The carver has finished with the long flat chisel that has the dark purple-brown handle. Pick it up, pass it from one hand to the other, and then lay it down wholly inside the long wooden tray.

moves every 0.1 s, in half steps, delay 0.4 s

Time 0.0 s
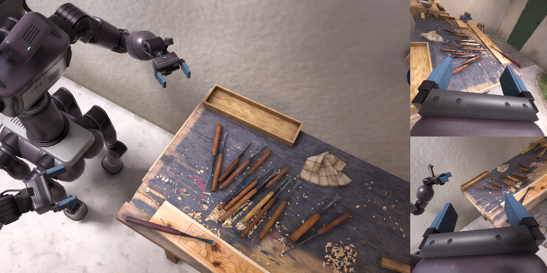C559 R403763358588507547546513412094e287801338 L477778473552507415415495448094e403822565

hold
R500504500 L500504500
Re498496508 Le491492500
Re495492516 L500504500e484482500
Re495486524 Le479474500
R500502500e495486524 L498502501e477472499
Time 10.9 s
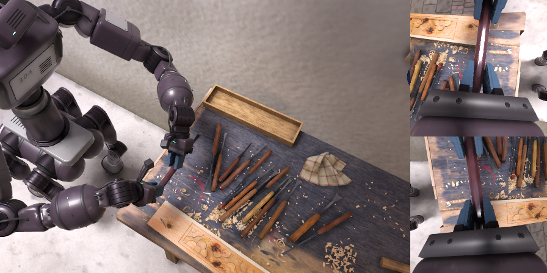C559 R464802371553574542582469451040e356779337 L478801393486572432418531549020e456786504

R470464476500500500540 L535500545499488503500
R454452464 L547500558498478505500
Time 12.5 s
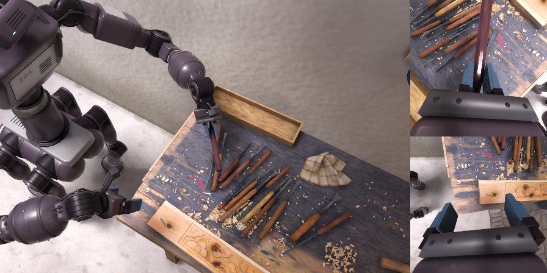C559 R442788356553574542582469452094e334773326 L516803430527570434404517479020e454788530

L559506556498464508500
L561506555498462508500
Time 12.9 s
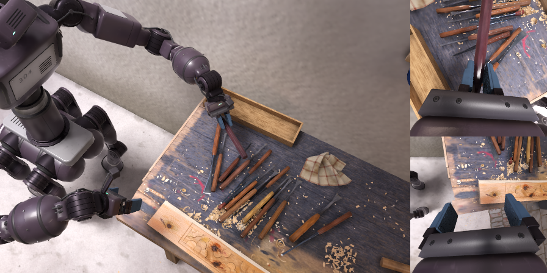C559 R442788356553574542582469452094e334772326 L529804442540571442413511453020e454787532

L559512559498462508500
L559518559498462508500
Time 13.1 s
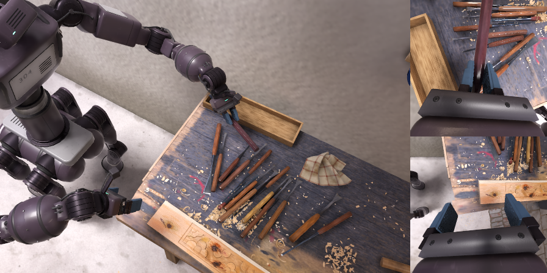C559 R442788356553574542582469452094e334772326 L535805448545572447419507441020e455786532

L560528558498468505500e507496480
L557546555499478503500
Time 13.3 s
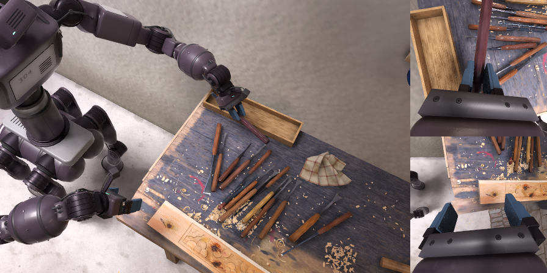C559 R442788356553574542582469452094e334772326 L542806454550573454428505430020e455785531

L545556543499488503500
L525552523500494500500
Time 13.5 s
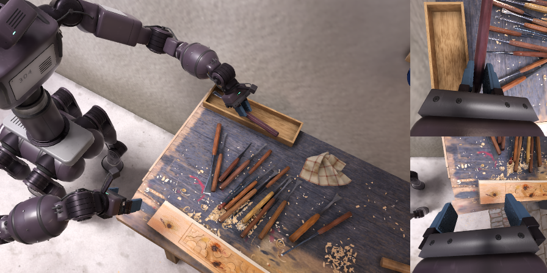C559 R442788356553574542582469452094e334772326 L549807460554574460439502421020e456784530

L506540506
L498522501
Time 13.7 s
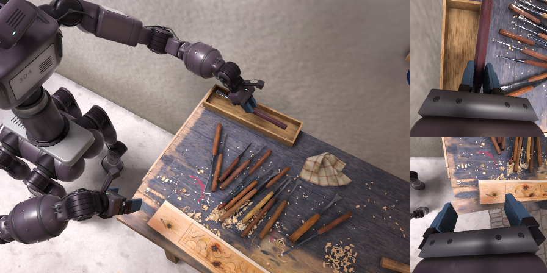C559 R442788356553574542582469452094e334773326 L557813467557575467449500414020e457784528

L500506500
hold
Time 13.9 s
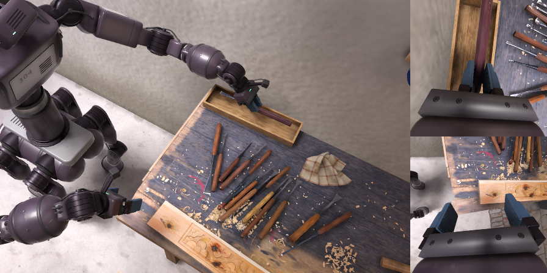C559 R442788356553574542582469452094e334772326 L560817470557576468451500413020e457784526

hold
hold
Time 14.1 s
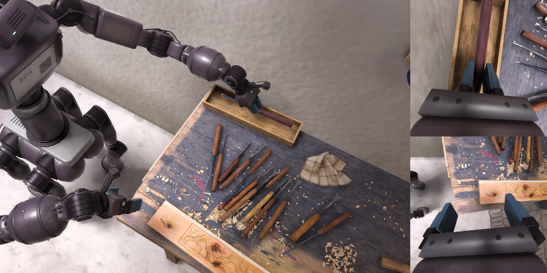C559 R442788356553574542582469452094e334773326 L560821470557575468452500413020e457785525

hold
hold
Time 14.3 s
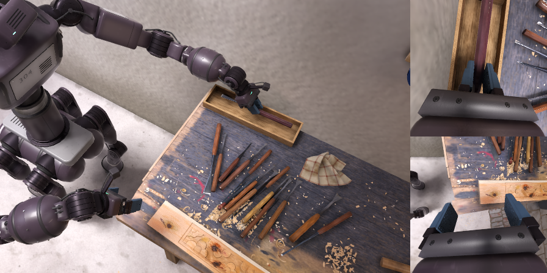C559 R442788356553574542582469452094e334772326 L560821470557575468451500413020e457785525

L501514502
L501532502500498500500
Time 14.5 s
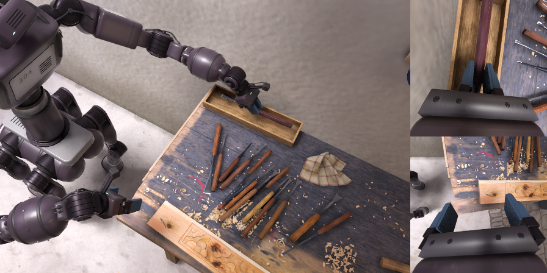C559 R442788356553574542582469452094e334772326 L560821470557575468451500413020e457785525

L501540502
L501534502
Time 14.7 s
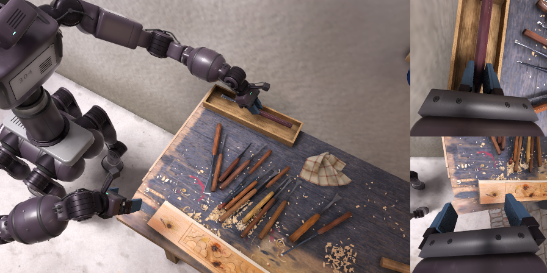C559 R442788356553574542582469452094e334773326 L560821470557575468451500413020e457785525

L500524500
L497518499
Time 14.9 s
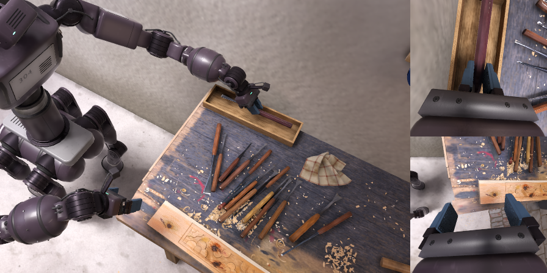C559 R442788356553574542582469452094e334772326 L560823470557575468451500413020e457785524

L500510500
hold
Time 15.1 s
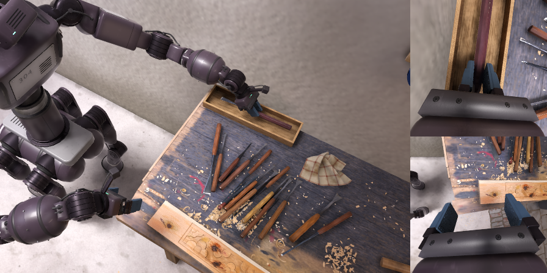C559 R442788356553574542582469452094e334773326 L560828471558575469452500412020e456786523

L500500500
hold
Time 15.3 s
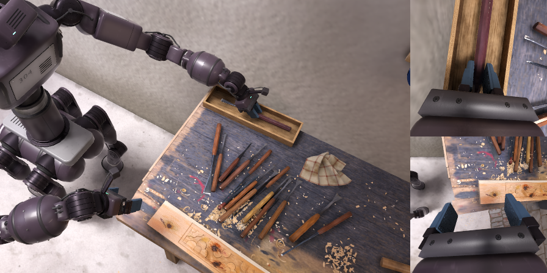C559 R442788356553574542582469452094e334772326 L560830471558575469452500412020e456787522

hold
L500500500501500502516
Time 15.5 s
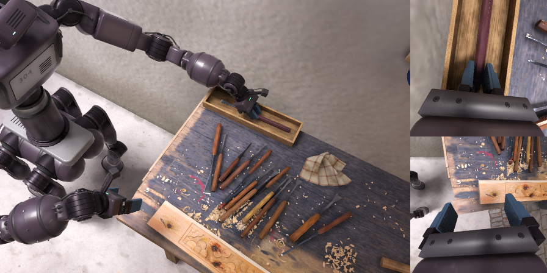C559 R442788356553574542582469452094e334772326 L560831471558575469452500412020e456786522

hold
hold
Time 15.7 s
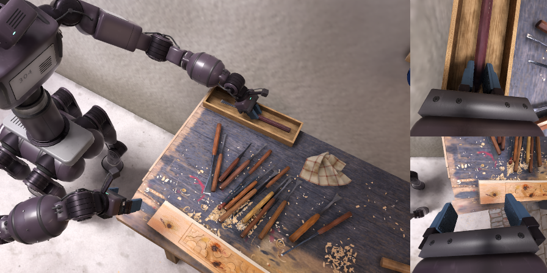C559 R442788356553574542582469452094e334772326 L560831471558575469452500412020e456787522

hold
hold
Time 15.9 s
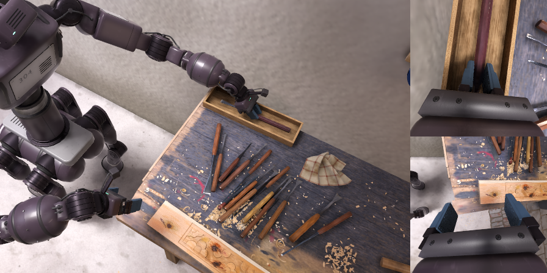C559 R442788356553574542582469452094e334773326 L560831471558576469452500412020e456786522

hold
L500498500500500500508
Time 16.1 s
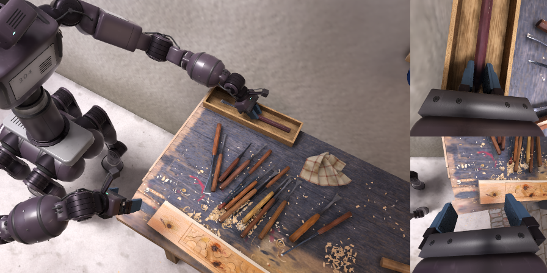C559 R442788356553574542582469452094e334773326 L560831471557576469452500412023e456786522

L498486501
L497470502
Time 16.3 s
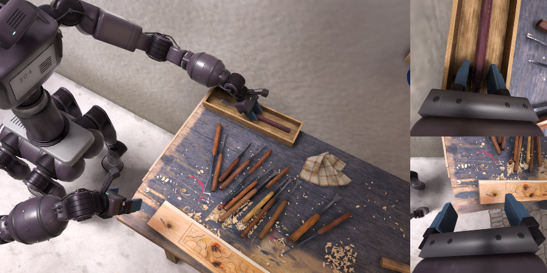C559 R442788356553574542582469452094e334773326 L560831471557576469452500412036e456786522

L493448499
L486434496
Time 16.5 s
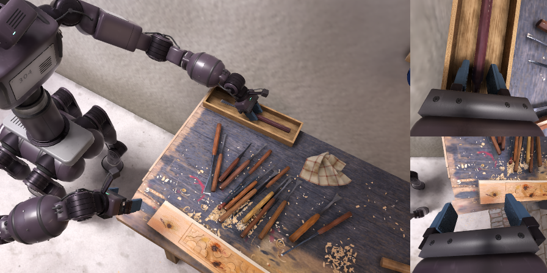C559 R442788356553574542582469452094e334773326 L560831471557576469452500412043e456786522

L476422486e497496527
L466418476500500500540
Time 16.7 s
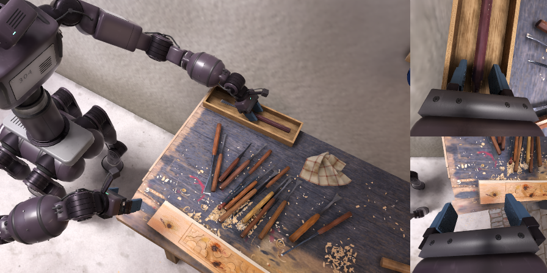C559 R442788356553574542582469452094e334773326 L560828471557576469452500412044e456786524

L458422466500500500540
L453430462500500500540
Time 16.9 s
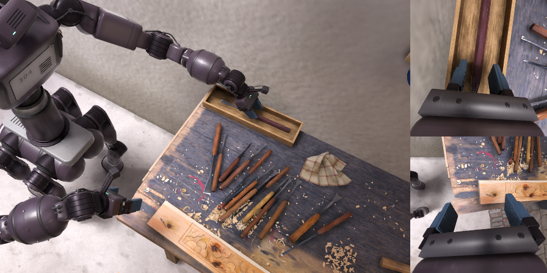C559 R442788356553574542582469452094e334772326 L559823470557576469452500412044e456785527

L459450464498500501540
L470464471500500500540
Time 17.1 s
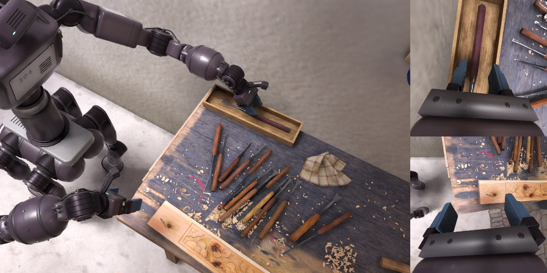C559 R442788356553574542582469452094e334773326 L555812468557576469452500412044e456785529

L484482484500500500536
L494492494
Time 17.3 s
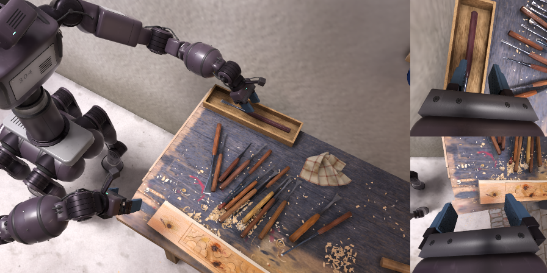C559 R442788356553574542582469452094e334773326 L551806465557576469452501412044e456784531

hold
hold
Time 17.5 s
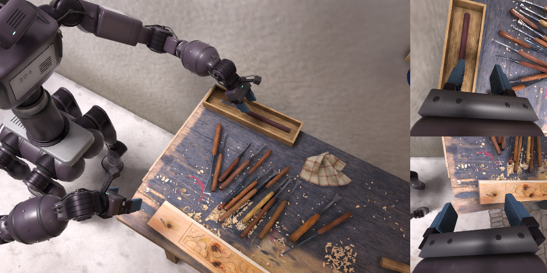C559 R442788356553574542582469452094e334773326 L547801462557576469452500412065e456784531

hold
hold
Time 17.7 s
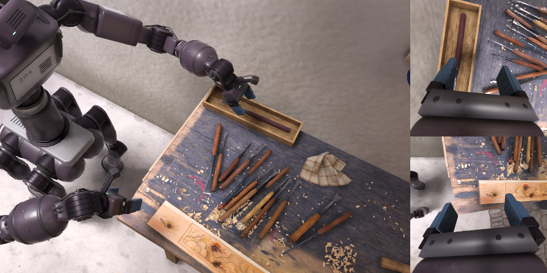C559 R442788356553574542582469452094e334773326 L545800460558576469452500412093e456784531

hold
hold
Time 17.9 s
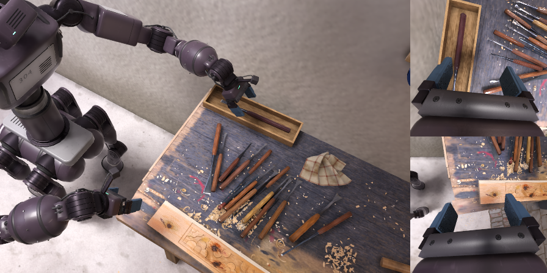C559 R442788356553574542582469452094e334773326 L545800460557576469452500412094e456784531

hold
hold
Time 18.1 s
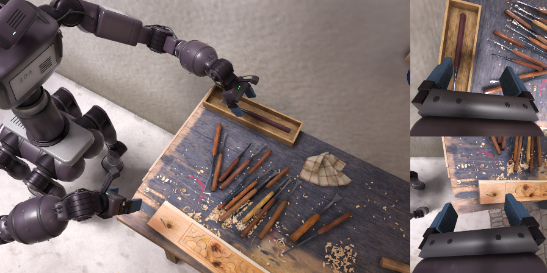C559 R442788356553574542582469452094e334773326 L545800460558576469452500412094e456784531

hold
hold
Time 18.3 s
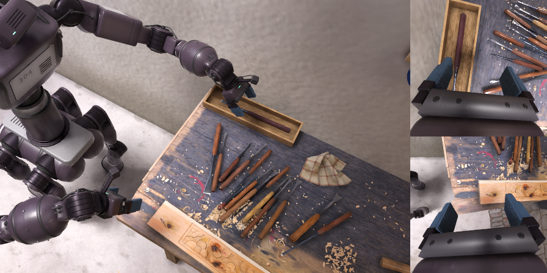C559 R442788356553574542582469452094e334773326 L545800460558576469452500412094e456784531

hold
hold
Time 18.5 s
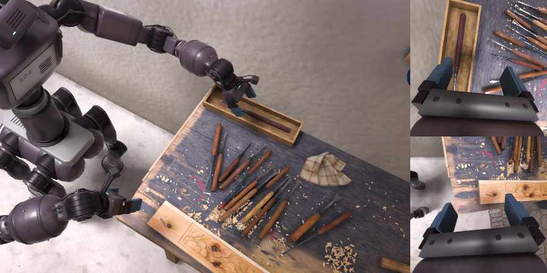C559 R442788356553574542582469452094e334773326 L545800460558576469452500412094e456784531

hold
hold
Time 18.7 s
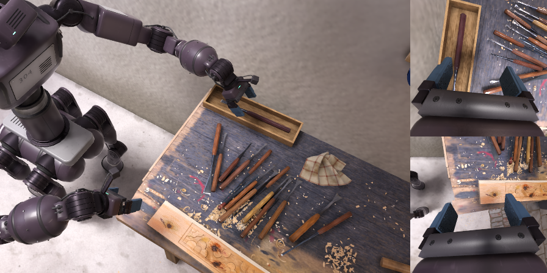C559 R442788356553574542582469452094e334773326 L545800460558576469452500412094e456784531

hold
hold
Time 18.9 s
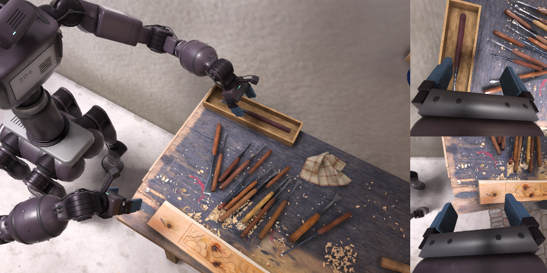C559 R442788356553574542582469452094e334773326 L545800460558576469452500412094e456784531

hold
hold
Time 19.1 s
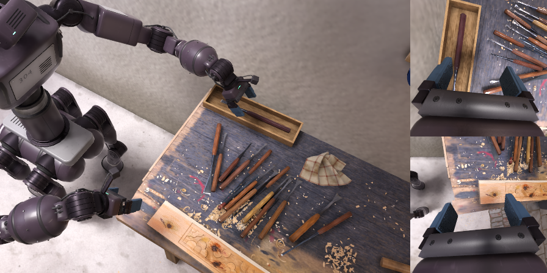C559 R442788356553574542582469452094e334773326 L545800460558576469452500412094e456784531

hold
hold
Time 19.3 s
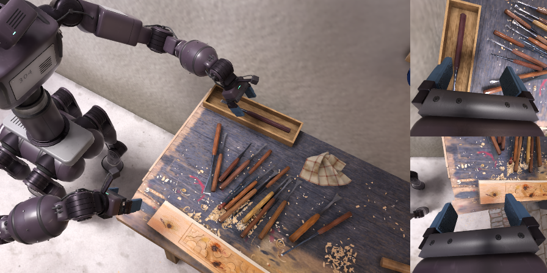C559 R442788356553574542582469452094e334773326 L545800460558576469452500412094e456784531

hold
hold
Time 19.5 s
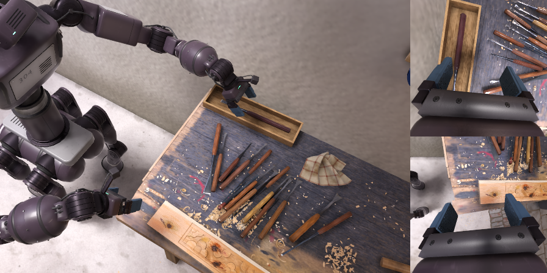C559 R442788356553574542582469452094e334773326 L545800460558576469452500412094e456784531

done
